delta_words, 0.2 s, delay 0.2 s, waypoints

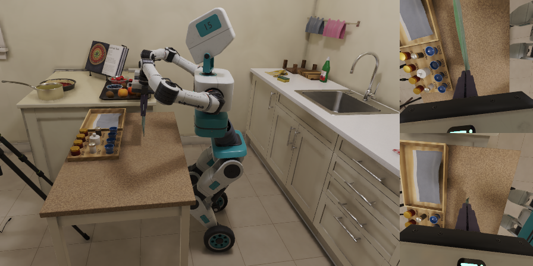R -313 559 1601, -11 99 -1, 98 11 14, 2. L -277 560 1365, -10 99 -2, 98 10 15, 2. Base. Camera 744, 2 44 90, 100 -4 0

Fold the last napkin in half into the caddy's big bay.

R left 32 up 3 away 58 tipaway 0 close 2 L left 30 up 3 away 59 tipleft 4 close 2 B500500500
